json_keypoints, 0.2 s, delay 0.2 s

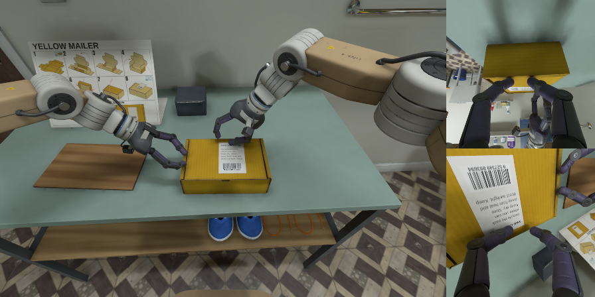R 533 -8 100, 10 49 -87, 18 85 50, 28, tips 0 -21 145, 0 24 146. L 468 116 89, 3 -71 -70, 100 3 2, 22, tips 0 20 146, 0 -19 147. Base. Head 0 47. Camera 102 1 520, 68 0 -73, 0 -100 0
{"right": {"points": [520.6, -66.9, 203.9, 528.4, -28.7, 87.9, 537.1, 12.2, 111.9], "thumb": [0.0, -21.1, 144.9], "index": [0.0, 23.8, 146.3]}, "left": {"points": [464.5, 201.4, 173.5, 489.0, 116.5, 89.6, 447.0, 115.5, 89.0], "thumb": [0.0, 19.5, 145.6], "index": [0.0, -19.1, 146.6]}, "base": [0.0, 0.0, 0.000], "head": [-0.001, 0.822]}

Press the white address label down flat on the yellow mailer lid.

{"right": {"points": [523.2, -70.0, 215.8, 530.8, -35.4, 97.7, 540.9, 12.6, 126.1], "thumb": [0.0, -30.0, 146.9], "index": [0.0, 23.4, 146.4]}, "left": {"points": [464.8, 206.9, 183.5, 494.4, 122.9, 98.9, 442.0, 120.2, 99.5], "thumb": [0.0, 30.3, 148.6], "index": [0.0, -19.1, 145.6]}, "head": [0.001, 0.821]}
